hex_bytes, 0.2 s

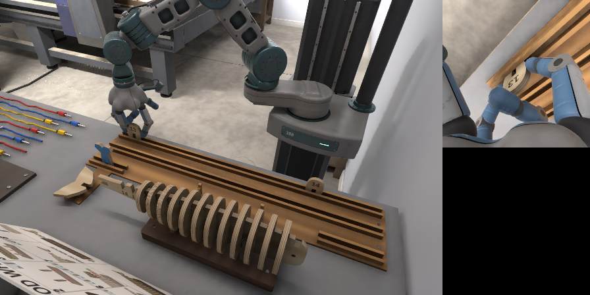R -262 535 745, 1 100 0, -39 0 -92, 84, tips 0 -126 136, 32 0 160, 0 -23 98, -32 0 160. Base. Camera 578, 2 63 78, 100 -3 0

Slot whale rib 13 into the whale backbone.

82B83469A8018027AB7AB800800800800800800800800800800800800800800800
